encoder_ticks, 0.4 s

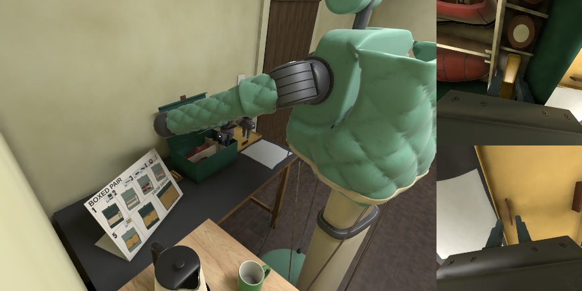R joints 82 29 -124 93 79 -53 -36, 734 -121 869, 0 0 -100, 96 27 0, 26. L joints 59 36 -93 101 60 -74 85, 670 96 876, 0 0 -100, 26 -97 0, 28. Torso joints 929. Base. Camera -415 814 1707, 72 -44 -53, -51 -86 1
2981,2378,638,3103,2944,1448,1642,26,2723,2459,985,3196,2735,1202,3012,28,929,0,0,2048

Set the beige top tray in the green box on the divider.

2972,2374,639,3092,2940,1452,1641,26,2729,2463,990,3208,2741,1192,3015,28,929,0,0,2048
